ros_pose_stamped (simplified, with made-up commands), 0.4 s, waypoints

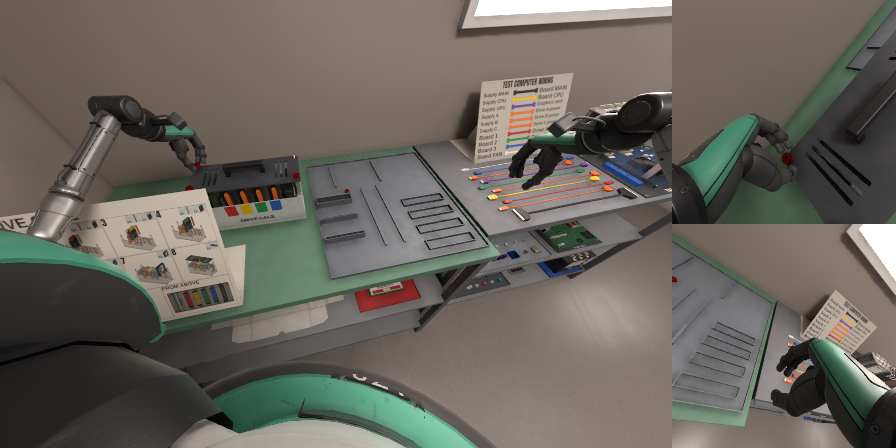R 609 -274 237, 0 -1 -100, 96 27 0, 28, tips 15 25 124, 24 68 125, 7 68 125, -10 40 66, -21 39 60. L 504 577 186, 0 2 -100, -98 -19 0, 25, tips 15 -26 125, 24 -66 126, 7 -66 126, -10 -41 61, -21 -39 56. Base. Head 17 49. Camera 84 23 572, 62 19 -77, 28 -96 -1
right_pose: {position: {x: 0.6086, y: -0.2740, z: 0.2368}, orientation: {x: 0.605, y: 0.796, z: -0.004, w: 0.002}}
right_gripper: {position: 0.0277}
right_thumb: {thumb_x: 0.0149, thumb_y: 0.0255, thumb_z: 0.1240}
right_index: {index_x: 0.0238, index_y: 0.0680, index_z: 0.1253}
right_middle: {middle_x: 0.0066, middle_y: 0.0683, middle_z: 0.1255}
right_ring: {ring_x: -0.0098, ring_y: 0.0400, ring_z: 0.0659}
right_little: {little_x: -0.0214, little_y: 0.0388, little_z: 0.0598}
left_pose: {position: {x: 0.5044, y: 0.5773, z: 0.1858}, orientation: {x: -0.771, y: 0.637, z: 0.007, w: 0.005}}
left_gripper: {position: 0.0253}
left_thumb: {thumb_x: 0.0150, thumb_y: -0.0258, thumb_z: 0.1245}
left_index: {index_x: 0.0238, index_y: -0.0659, index_z: 0.1255}
left_middle: {middle_x: 0.0066, middle_y: -0.0662, middle_z: 0.1258}
left_ring: {ring_x: -0.0098, ring_y: -0.0406, ring_z: 0.0611}
left_little: {little_x: -0.0213, little_y: -0.0394, little_z: 0.0563}
base: {forward: 0.0000, left: 0.0000, turn_left: 0.000}
head: {pan: 0.288, tilt: 0.849}

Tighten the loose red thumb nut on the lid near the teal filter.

right_pose: {position: {x: 0.6089, y: -0.2746, z: 0.2365}, orientation: {x: 0.607, y: 0.795, z: -0.004, w: 0.001}}
right_gripper: {position: 0.0270}
right_thumb: {thumb_x: 0.0151, thumb_y: 0.0250, thumb_z: 0.1240}
right_index: {index_x: 0.0238, index_y: 0.0674, index_z: 0.1252}
right_middle: {middle_x: 0.0066, middle_y: 0.0681, middle_z: 0.1255}
right_ring: {ring_x: -0.0099, ring_y: 0.0400, ring_z: 0.0657}
right_little: {little_x: -0.0210, little_y: 0.0393, little_z: 0.0594}
left_pose: {position: {x: 0.5056, y: 0.5785, z: 0.1854}, orientation: {x: -0.972, y: 0.236, z: 0.001, w: 0.004}}
left_gripper: {position: 0.0174}
left_thumb: {thumb_x: 0.0151, thumb_y: -0.0331, thumb_z: 0.1245}
left_index: {index_x: 0.0238, index_y: -0.0610, index_z: 0.1255}
left_middle: {middle_x: 0.0066, middle_y: -0.0603, middle_z: 0.1258}
left_ring: {ring_x: -0.0097, ring_y: -0.0402, ring_z: 0.0665}
left_little: {little_x: -0.0207, little_y: -0.0387, little_z: 0.0594}
base: {forward: 0.0000, left: 0.0001, turn_left: -0.001}
head: {pan: 0.287, tilt: 0.847}
